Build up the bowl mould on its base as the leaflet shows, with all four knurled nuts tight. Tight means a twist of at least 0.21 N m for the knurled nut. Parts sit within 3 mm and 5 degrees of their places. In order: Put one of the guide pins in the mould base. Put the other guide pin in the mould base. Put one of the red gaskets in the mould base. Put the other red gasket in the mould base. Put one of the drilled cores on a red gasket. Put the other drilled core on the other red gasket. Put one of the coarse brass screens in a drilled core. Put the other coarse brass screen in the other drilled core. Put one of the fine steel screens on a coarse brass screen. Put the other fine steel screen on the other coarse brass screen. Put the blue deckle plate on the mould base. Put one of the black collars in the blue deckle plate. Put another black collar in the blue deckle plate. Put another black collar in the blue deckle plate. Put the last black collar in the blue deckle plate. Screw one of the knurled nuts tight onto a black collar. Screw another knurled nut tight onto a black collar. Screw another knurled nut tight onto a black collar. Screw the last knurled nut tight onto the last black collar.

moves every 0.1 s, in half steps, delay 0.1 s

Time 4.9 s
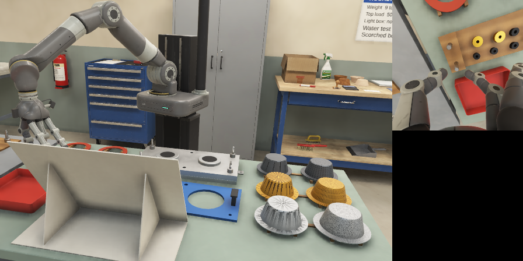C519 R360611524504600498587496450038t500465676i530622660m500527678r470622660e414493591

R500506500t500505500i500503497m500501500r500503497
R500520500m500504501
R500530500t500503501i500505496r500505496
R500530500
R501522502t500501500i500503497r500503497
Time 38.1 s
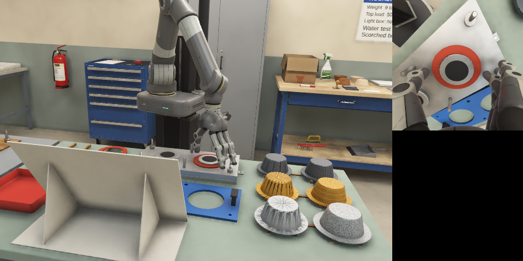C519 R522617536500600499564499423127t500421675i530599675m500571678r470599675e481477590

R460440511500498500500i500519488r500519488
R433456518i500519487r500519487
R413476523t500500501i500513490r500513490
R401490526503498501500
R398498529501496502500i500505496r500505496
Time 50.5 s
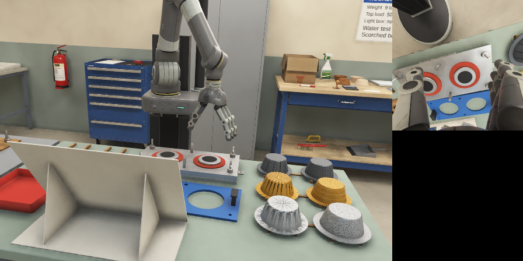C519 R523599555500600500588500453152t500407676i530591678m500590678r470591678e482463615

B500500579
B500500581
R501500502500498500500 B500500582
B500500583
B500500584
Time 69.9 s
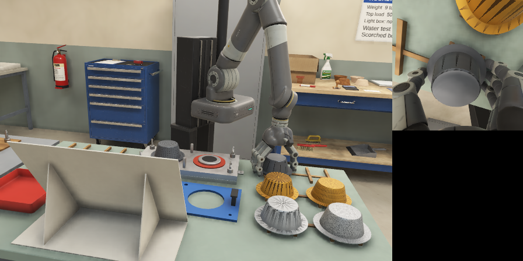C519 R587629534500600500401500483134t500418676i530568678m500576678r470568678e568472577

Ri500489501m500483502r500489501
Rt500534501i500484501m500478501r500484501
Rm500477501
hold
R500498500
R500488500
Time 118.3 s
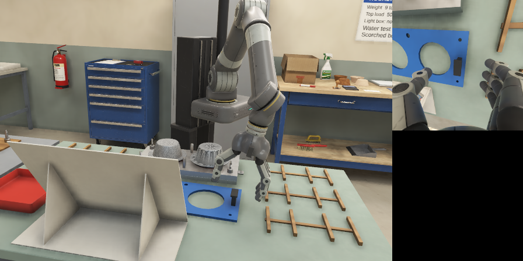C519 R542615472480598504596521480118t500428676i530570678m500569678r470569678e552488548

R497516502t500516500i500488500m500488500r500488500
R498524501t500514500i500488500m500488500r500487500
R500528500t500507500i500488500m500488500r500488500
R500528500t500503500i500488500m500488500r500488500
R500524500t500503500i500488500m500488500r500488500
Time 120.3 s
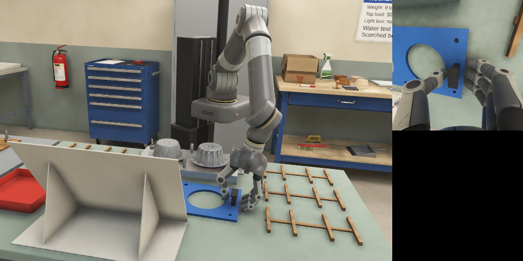C519 R541628472480598504596520480038t500467676i530529678m500529678r470528678e553494543

Rt500505500i500495500m500495500r500495500
Rt500505500i500495500m500495500r500495500
Rt500505500i500495500m500495500
Rt500505500i500495500m500499500r500495500
Rt500505500i500501500m500501500r500501500
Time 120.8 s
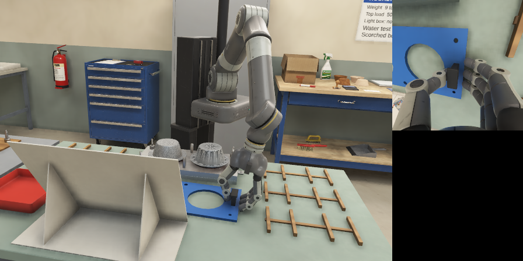C519 R541628472480598504596520480026t500474676i530523678m500523678r470523678e553494542

Rt500510496i500495498m500494498r500495498
Rt500520492i500489496m500487496r500489496
Rt500527487i500483494m500482494r500484494
Rm500484494
Rt500527487r500487496
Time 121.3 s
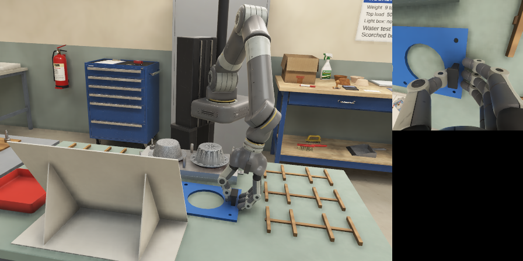C519 R541628472481598504596519479018t500477675i530518677m500518677r470518676e552494543

Rm500487496
hold
R500500500
R500490500501500506500
R500474500
R500448500
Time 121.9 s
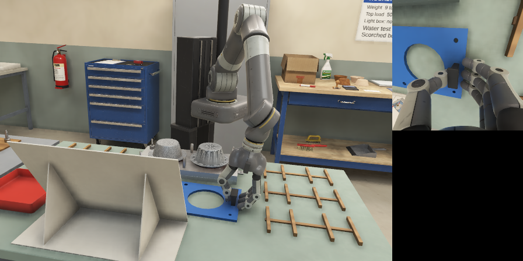C519 R541628472482598504596518479018t500477675i530518677m500518677r470518677e551493543

R500426504
R503412520
R504410537
R503416557501498506500
R504426571
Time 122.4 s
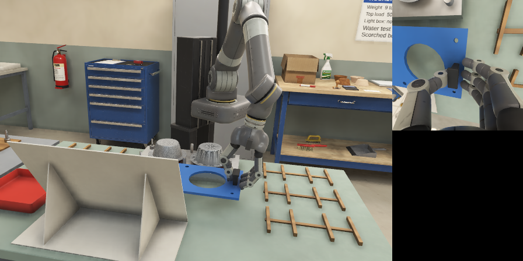C519 R542609476482598503596518480018t500477675i530518677m500518677r470518677e550482554

R505440580
R508454585503500505500
R507472587
R506488586503498505500
R505498584
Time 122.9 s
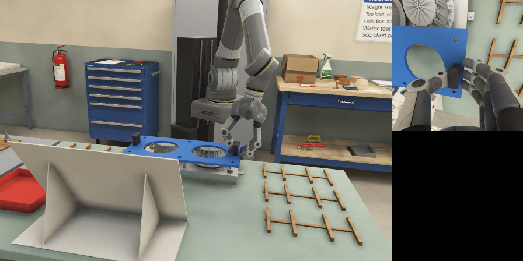C519 R543595498483599502597517481018t500477675i530518677m500518677r470518677e548468576

R505504584
R505510577
R505514565503498505500
R504516547
R502512529
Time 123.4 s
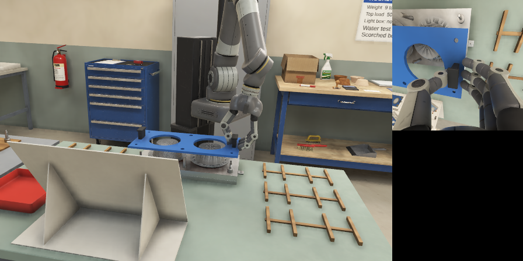C519 R545596517483599502597517482018t500477675i530518677m500518677r470518677e545463590

R501506513
hold
R500496500503500508500
R500496500502500511500
hold
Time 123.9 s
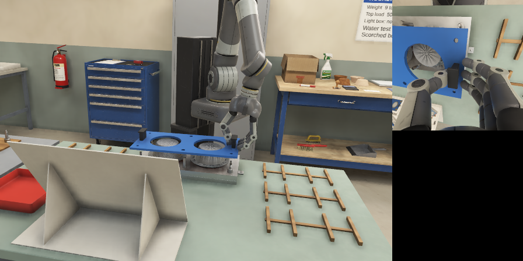C519 R545599523483599503597517482018t500477675i530518677m500518677r470518677e545462591

R501498502503500508500
hold
hold
R502498511
R505500523501500509500
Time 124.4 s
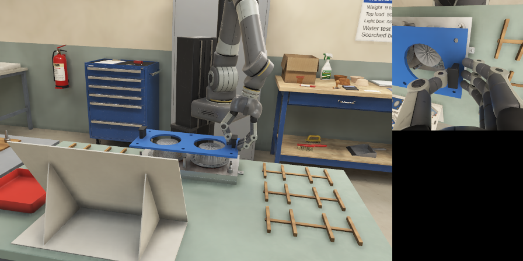C519 R545599523482598503597519482018t500477675i530518677m500518677r470518677e545463591

R505500530
R506502532
R505514527
R504524518
R503526508
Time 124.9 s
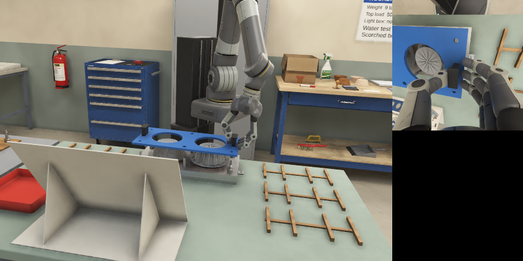C519 R546601530480598503596520482018t500477675i530518677m500518677r470518677e545462594

R499524503501498506500
R498516501r500486495
R500508500
hold
R500498500500500507500
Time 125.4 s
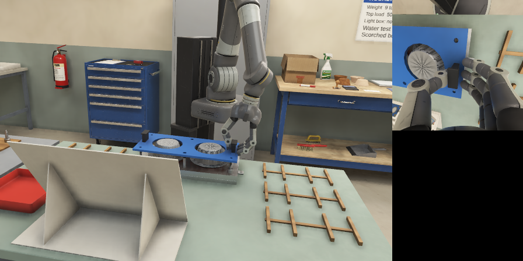C519 R546607531480598503597520483018t500477675i530518677m500518677r470518677e547463590

hold
hold
hold
R501498502503502505500
hold
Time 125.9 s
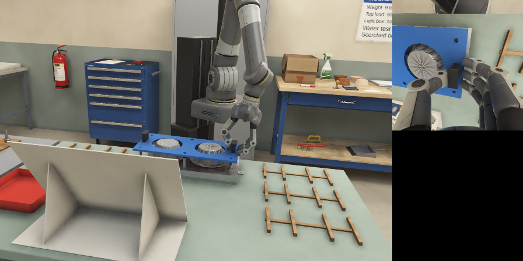C519 R546607531480598502596520483018t500477675i530518677m500518677r470518677e547463590

R500502500
R500504500
R500506500
R500508500
R500510500
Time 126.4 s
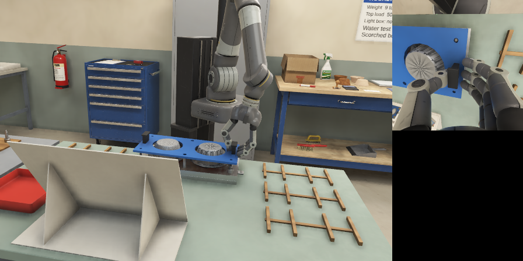C519 R547609531480598503596520482018t500477675i530518677m500518677r470518677e547463589

R501508502
R501506502
hold
hold
hold
R500502500
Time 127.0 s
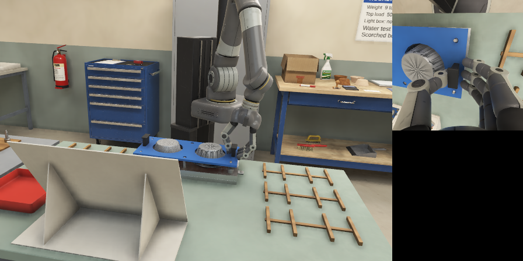C519 R547611531480598503596520482018t500477675i530518677m500518677r470518677e548464586

R499508498500500504500
R499510498
R498510501
R500510500500500504500
R500508500
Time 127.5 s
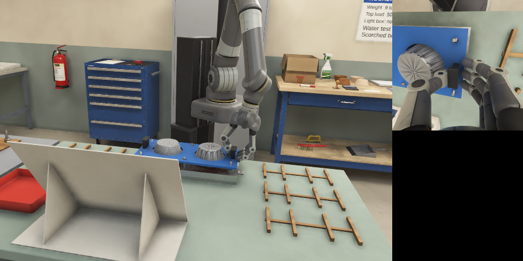C519 R546614531481598503597519482018t500477675i530518677m500518677r470518677e549465584

R500504500
R500502500
hold
hold
R500500500500500500500t500514495i500493498m500494498r500493497
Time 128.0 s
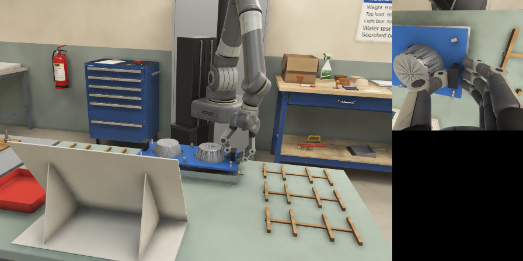C519 R547615531482598503597519482018t500477675i530518677m500518677r470518677e549465583

Rt500499500i500499500m500499500r500499500
R500498500t500498500i500502500m500502500r500502500
R500496500t500497500i500503500m500503500r500503500
R500488500t500498500i500504500m500504500r500504500
R500478500
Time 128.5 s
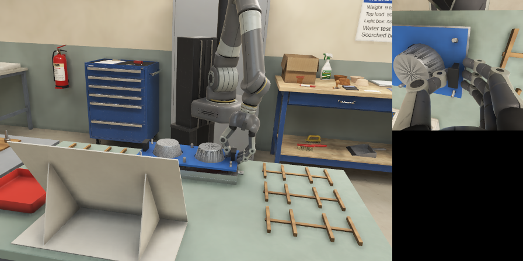C519 R546615531482598503597518482023t500474676i530520677m500520677r470520677e549465583

R500460500t500499500
R500444500t500500499
R501442502501500497500
R500452500500500496500i500501500m500502500r500502500
R499468498498500489500t500500501i500502501r500502501
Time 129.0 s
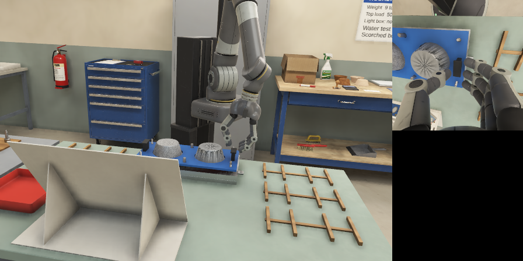C519 R546602531483599502597517483026t500473675i530523677m500523677r470523677e545462594

R497484499499500484500t500499501i500503501m500502501r500502501
R497494502498500482500m500502501r500502501
R497498499498500482500
R499500498499500487500
R498500501497500492500
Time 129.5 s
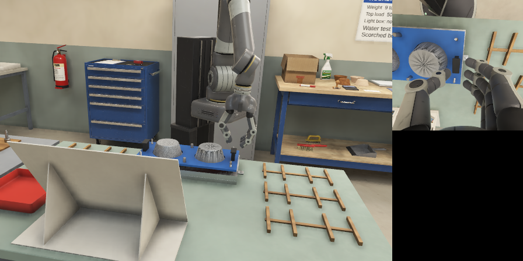C519 R546599531498600500598502482030t500472676i530525678m500525678r470525678e541460600

hold
hold
hold
hold
Rt500497501i500506502m500504501r500506501
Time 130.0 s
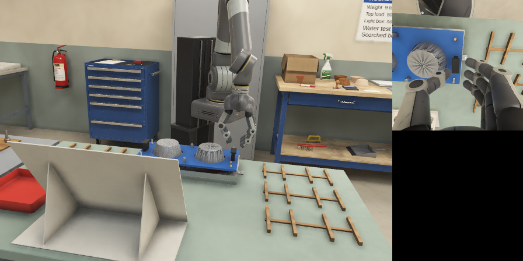C519 R546599531500600499598500483030t500472676i530525678m500525678r470525678e540460601

Rt500481506i500523504m500519505r500523504
Rt500458506i500555501m500541505r500559500
Rt500445500i500581484m500554499r500575489
Rt500453494i500565481m500545494r500565480
Rt500470493i500536483r500541478
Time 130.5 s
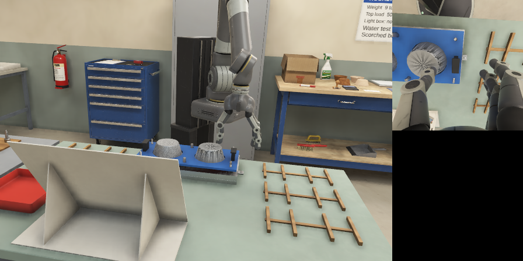C519 R546599531500600499598500483123t500428682i530595675m500574683r470594677e540460601

Rt500486495i500515489m500510497r500522485
Ri500511491
Ri500508494
Ri500504497 B498500497
Rt500499500i500502499 B493500487
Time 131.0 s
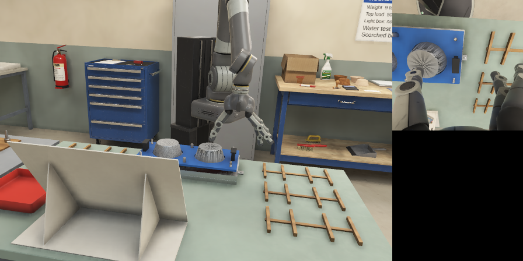C519 R546599531500600499598500482152t500408676i530624657m500591678r470624657e540460601

B486500473
B479501459
R496500500 B473501447
B468502438
B464502431
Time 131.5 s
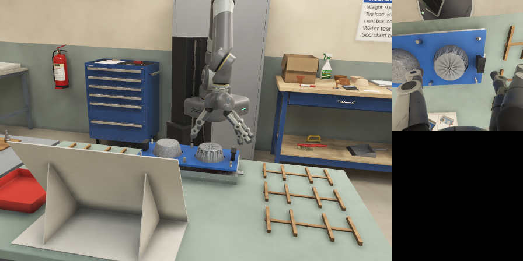C519 R528599535499600500596500471152t500407676i530625657m500591678r470624657e530460605

B463502429
R500498500500502500500 B462503428
B464502430
R500500500 B467502438
B471502445
